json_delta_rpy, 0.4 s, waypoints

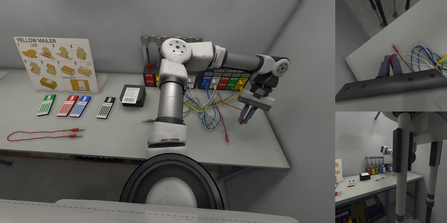R 552 -301 124, -46 20 -86, 40 91 -1, 10. Base. Head 4 54. Camera 243 5 585, 59 4 -81, 6 -100 0

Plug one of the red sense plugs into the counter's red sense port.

{"arm": {"position": {"x": 69.2, "y": -7.0, "z": -2.7}, "rotation": {"roll": 0.2, "pitch": -0.6, "yaw": -44.1}, "grip": 0.00}, "head": {"pan": -0.2, "tilt": -0.1}}
